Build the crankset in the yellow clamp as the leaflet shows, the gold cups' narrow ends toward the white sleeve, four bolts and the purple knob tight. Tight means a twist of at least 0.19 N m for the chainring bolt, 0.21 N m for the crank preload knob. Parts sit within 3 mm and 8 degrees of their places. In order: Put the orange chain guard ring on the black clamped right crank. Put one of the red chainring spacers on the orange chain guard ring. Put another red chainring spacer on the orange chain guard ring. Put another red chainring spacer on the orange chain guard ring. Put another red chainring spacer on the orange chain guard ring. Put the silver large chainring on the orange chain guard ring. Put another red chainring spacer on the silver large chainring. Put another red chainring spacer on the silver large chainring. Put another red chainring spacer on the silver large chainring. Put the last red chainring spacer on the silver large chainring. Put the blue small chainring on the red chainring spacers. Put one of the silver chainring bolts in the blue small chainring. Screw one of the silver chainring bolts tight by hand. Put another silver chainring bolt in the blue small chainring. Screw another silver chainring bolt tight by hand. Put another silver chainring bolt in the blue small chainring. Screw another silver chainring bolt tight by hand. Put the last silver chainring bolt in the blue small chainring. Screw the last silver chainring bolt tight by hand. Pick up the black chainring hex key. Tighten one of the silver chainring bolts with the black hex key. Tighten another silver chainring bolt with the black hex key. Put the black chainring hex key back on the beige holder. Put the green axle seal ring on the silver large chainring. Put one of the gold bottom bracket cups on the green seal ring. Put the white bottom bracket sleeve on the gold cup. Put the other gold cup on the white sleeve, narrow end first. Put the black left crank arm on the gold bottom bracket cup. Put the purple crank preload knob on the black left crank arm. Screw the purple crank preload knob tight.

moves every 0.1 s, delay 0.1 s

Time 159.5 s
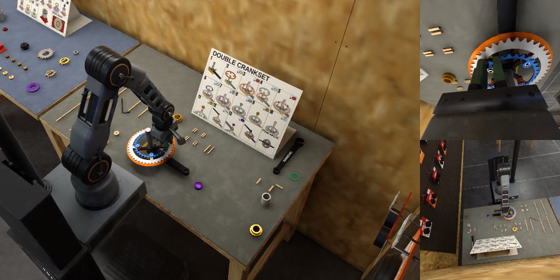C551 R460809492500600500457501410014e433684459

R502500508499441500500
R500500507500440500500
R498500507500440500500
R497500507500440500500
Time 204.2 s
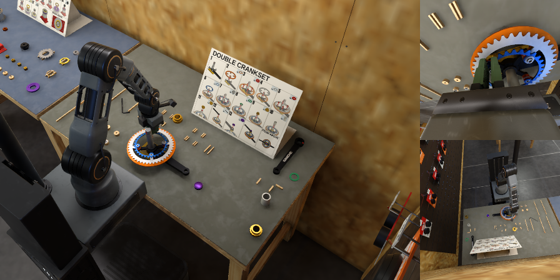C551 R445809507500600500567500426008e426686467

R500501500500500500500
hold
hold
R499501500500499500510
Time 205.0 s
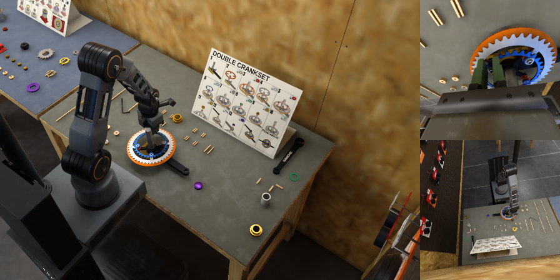C551 R445809507500600500577500436016e426686467

R494499503500446500500
R493500501500441500500
R492500500500440499500
R493500498500440499500
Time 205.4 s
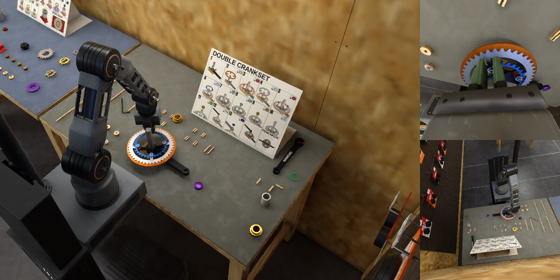C551 R442809508500600500598500520014e424686468

R493500497500440500500
R494500496500443500500
R496500495500450500500
R498500497500470500500
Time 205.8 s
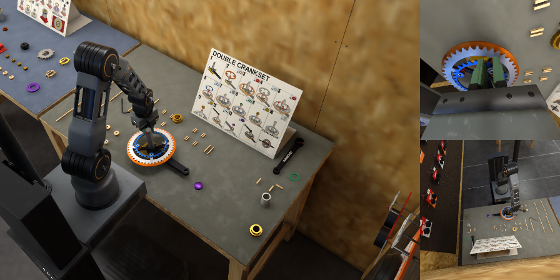C551 R439809506500600500553500585014e423685467

R500500499500489500500
hold
hold
R500499500500501500486
R500500501500503500500
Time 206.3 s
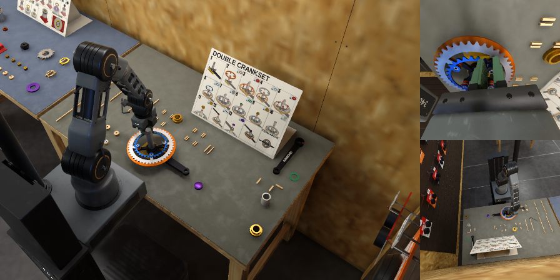C551 R439809506500600500544500590014e423685467

R501500502500515500500
R502500503500530500500
R504500504500545500500
R506500504500554500500
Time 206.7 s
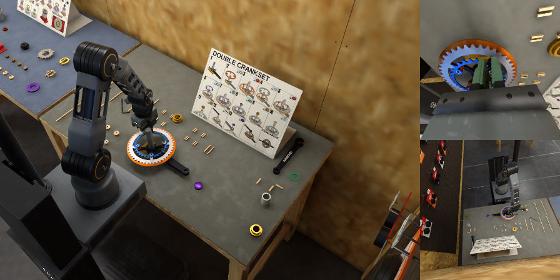C551 R440809507500600500569500572008e424686467

R507500502500558500500
R508500501500560500500
R508500499500561500500
R507500498500560500500
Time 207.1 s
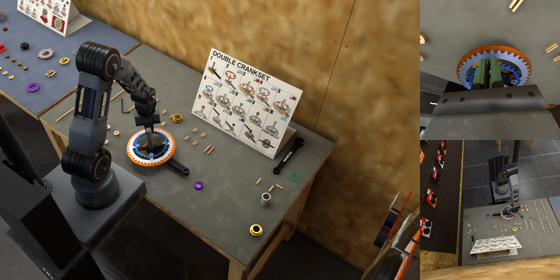C551 R443809508500600500600500496007e425686468

R506500496500556500500
R505500496500550500500
R503500497500531500500
hold
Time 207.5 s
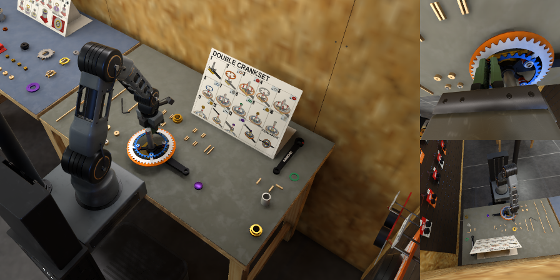C551 R445809507500600500569500428007e426686467

hold
R500500499500500500500
R499500499500500500510
R499500500500500500506
R499500500500497500500
R498500501500485500500
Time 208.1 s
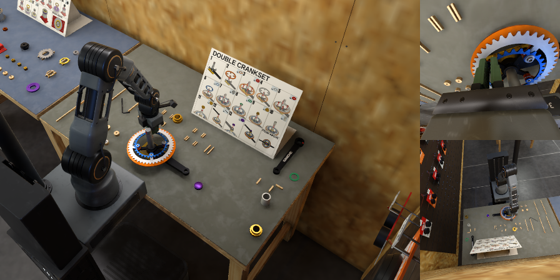C551 R445809507500600500567500425011e426686467

R497500502500470500500
R495500503500455500500
R494500503500446500500
R493500502500441500500
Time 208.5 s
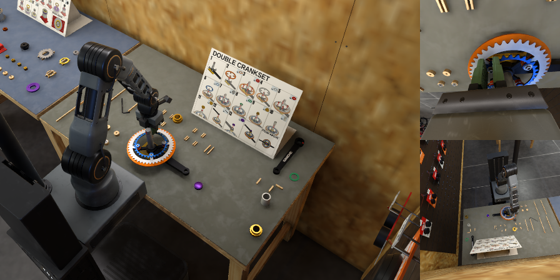C551 R444809508500600500594500466013e425686468

R492500500500440500500
R492500498500440499500
R493500497500440499500
R495500496500443500500
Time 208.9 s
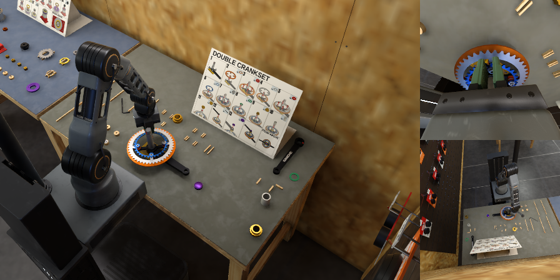C551 R441809508500600500592500540013e424686467

R496500495500450500500
R498499496500470500500
R499499499500488500500
hold
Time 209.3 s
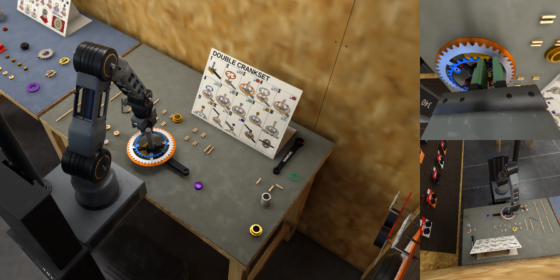C551 R439809506500600500546500589013e423685467

hold
R501500500500501500486
R501500500500504500500
R501500502500516500500
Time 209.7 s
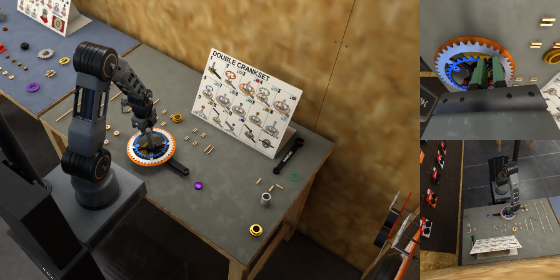C551 R439809506500600500546500589013e423685467

R502500503500530500500
R504500504500544500500
R506500504500554500500
R507500503500559500500
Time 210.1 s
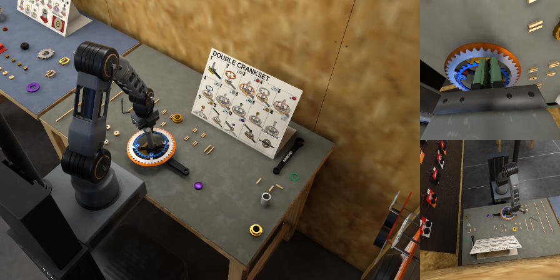C551 R441809508500600500587500548007e424686467

R507500501500560500500
R508500500500560500500
R507500498500560500500
R506500497500557500500
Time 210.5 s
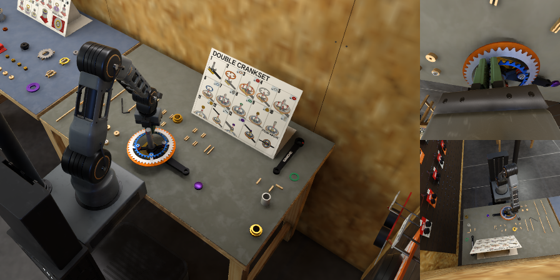C551 R444809508500600500597500474007e425686468

R505500496500550500500
R503500497500531500500
hold
hold
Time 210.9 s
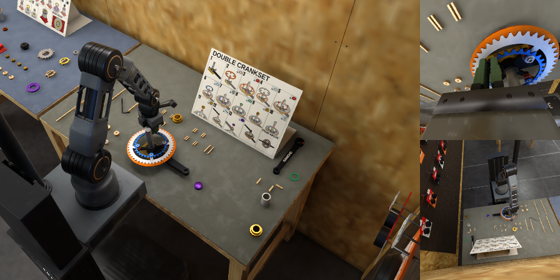C551 R445809507500600500566500425007e426686467

hold
R500500500500500500510
R499500500500497500506
R498500501500484500500
R497500502500470500500
R495500503500456500500
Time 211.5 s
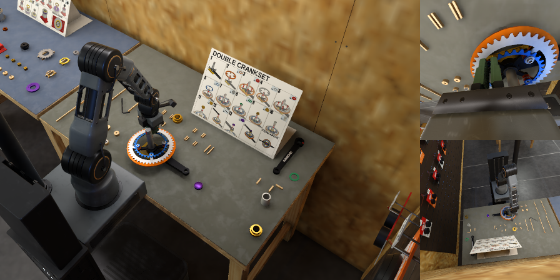C551 R445809507500600500577500436012e426686467

R494500503500446500500
R492500502500441500500
R492500500500440500500
R493500498500440500500
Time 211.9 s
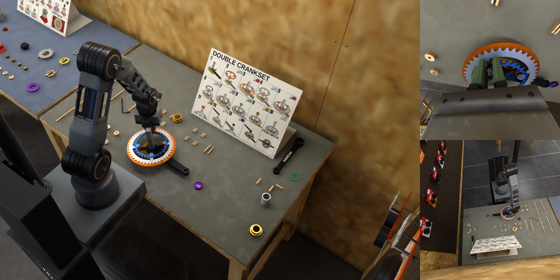C551 R443809508500600500600500498013e425686468

R494500497500440500500
R494500496500443499500
R495500495500450499500
R498500496500469500500
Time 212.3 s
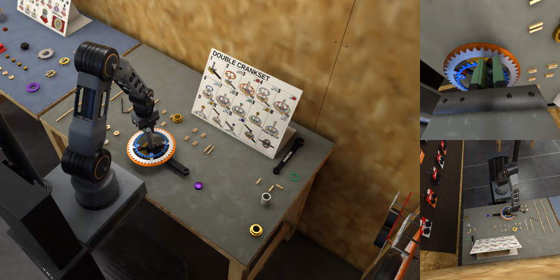C551 R440809507500600500567500574013e424685467

R500499499
hold
hold
R500500500500500500486
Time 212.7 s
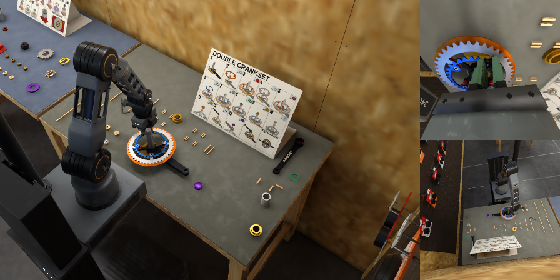C551 R439809506500600500544500590013e423685467

R501500500500503500500
R501500502500516500500
R502500503500531500500
R504500504500544500500
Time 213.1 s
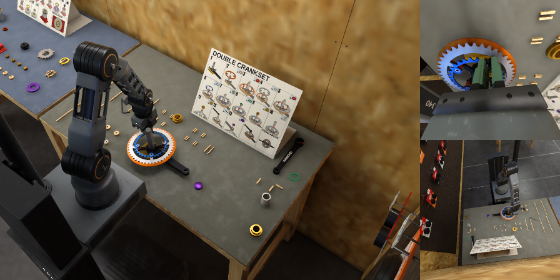C551 R440809507500600500558500582009e423685467

R506500504500553500500
R507500503500559500500
R507500501500560500500
R508500500500560500500
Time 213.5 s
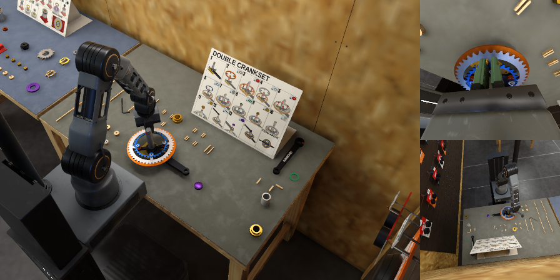C551 R442809508500600500598500517008e424686468

R507500498500560500500
R506500497500557500500
R505500496500550500500
R503500497500531500500
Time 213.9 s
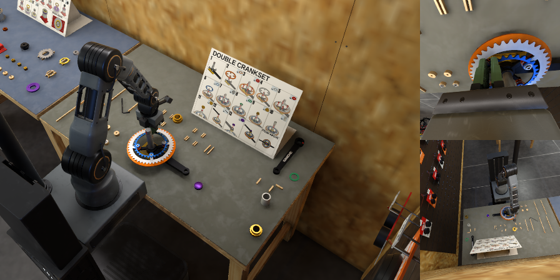C551 R445809507500600500579500439008e426686467

hold
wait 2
R500500500500500500510
R499500500500497500506
R498500501500485500500
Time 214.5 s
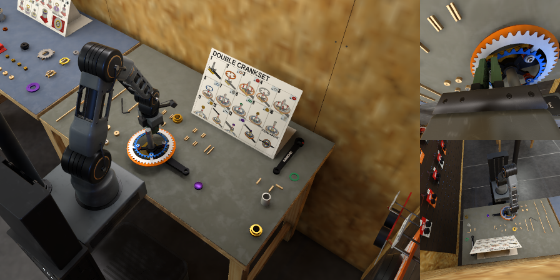C551 R445809507500600500566500425008e426686467

R497500502500470500500
R495500503500455500500
R494500503500446500500
R493500502500441500500
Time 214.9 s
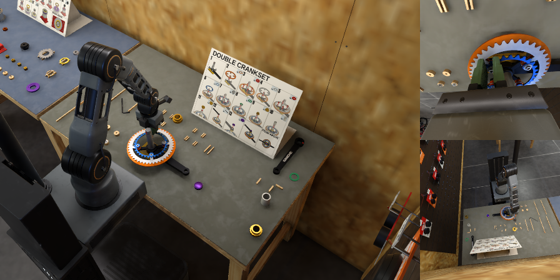C551 R444809508500600500590500457014e426686467

R492500500500440500500
R492500498500440500500
R493500497500440500500
R495500496500443500500
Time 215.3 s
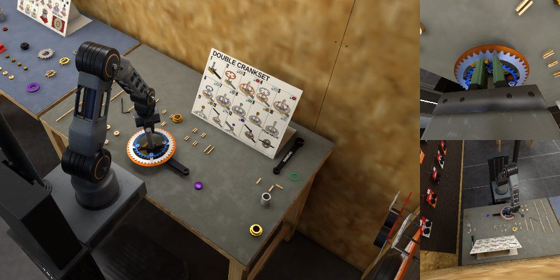C551 R441809508500600500592500540014e424686468

R496500495500450500500
R498500497500470500500
R499500499500489500500
hold
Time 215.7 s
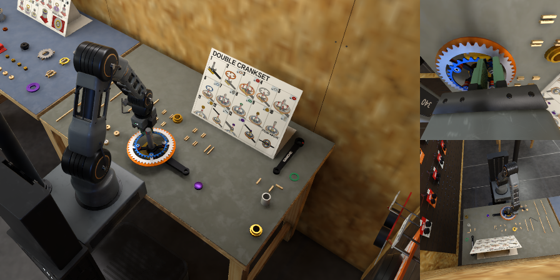C551 R439809506500600500545500589014e423685467

hold
R501499500500500500486
R501500501500503500500
R501500502500516500500
R502500503500530500500
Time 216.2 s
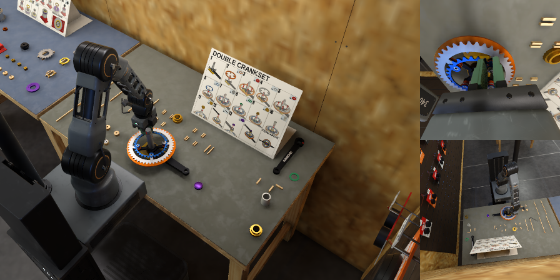C551 R439809506500600500548500588014e423685467

R504500504500544500500
R506500504500554500500
R507500503500559500500
R507500501500560500500
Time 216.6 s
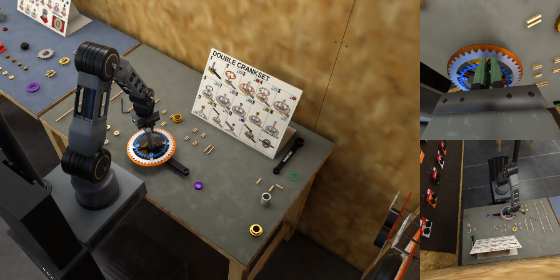C551 R441809508500600500592501539008e424686468

R508500500500560500500
R507500498500560500500
R506500497500557500500
R505500496500549500500
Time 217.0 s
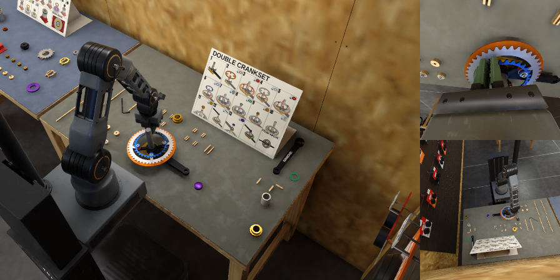C551 R444809508499600500589501454007e426686468

R503500497500530500500
R501500499500512500500
hold
hold
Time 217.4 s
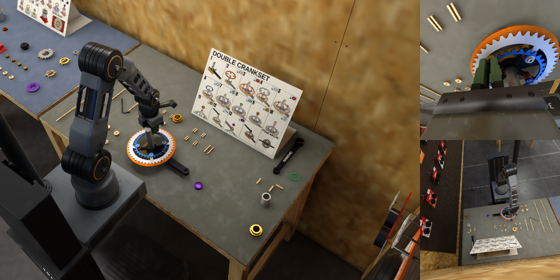C551 R445809507500600500566500425007e426686467

R500500500500499500510
R499500500500497500506
R498500501500485500500
R497500502500470500500
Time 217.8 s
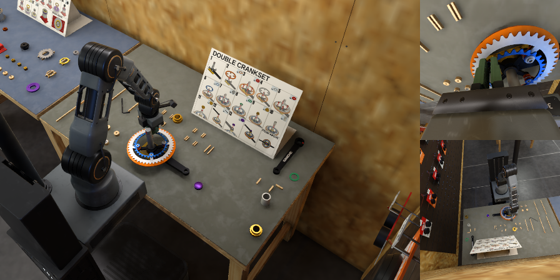C551 R445809507500600500573500431007e426686467

R495500503500455500500
R493500503500446500500
R492500501500442500500
R492500500500440499500
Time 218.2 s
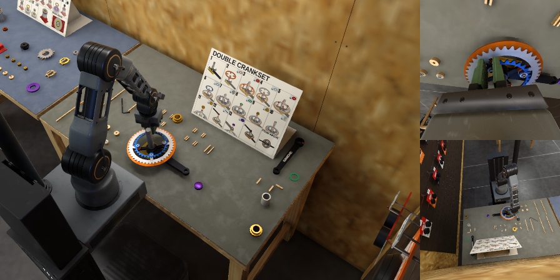C551 R443810508500600500599500487013e425686468

R493500498500439499500
R494500497500440500500
R495500496500443500500
R496500495500450500500
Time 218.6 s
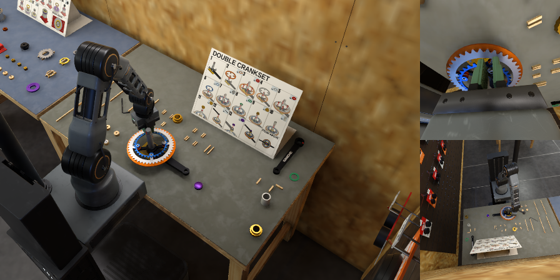C551 R440809507500600500574500567013e424686467

R497500497500470500500
R499499499500489500500
hold
hold
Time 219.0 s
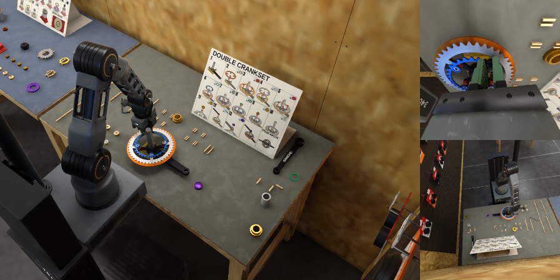C551 R439809506500600500544500590013e423685467

R500500500500501500486
R501500501500503500500
R502500502500515500500
R503500503500530500500
R504500504500544500500
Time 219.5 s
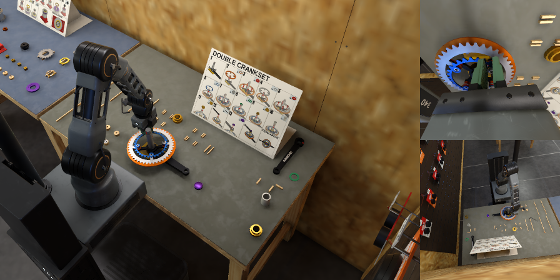C551 R440809507500600500557500582010e424685467

R505500504500554500500
R507500503500559500500
R507500502500560500500
R507500500500560500500
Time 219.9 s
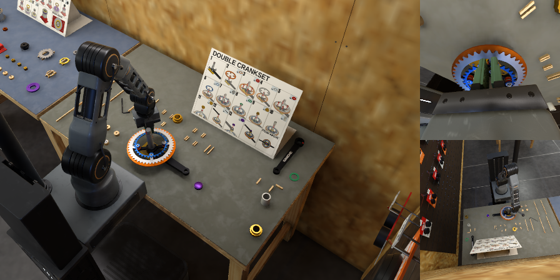C551 R442809508500600500596500528008e424686468

R507500498500560500500
R506500497500557500500
R505500496500550500500
R503500497500531500500
